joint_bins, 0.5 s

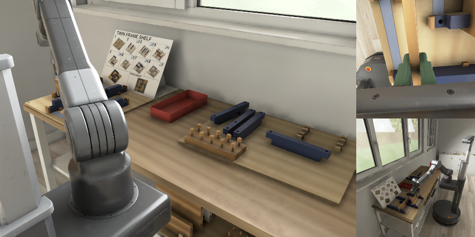R joints -67 64 45 0 71 -22, 390 610 124, 0 0 -100, 100 -1 0, 12. Torso joints 475. Base. Camera -301 -526 609, 69 57 -44, 63 -78 0

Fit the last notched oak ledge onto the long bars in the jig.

128 134 132 127 117 129 0 128 128 128 128
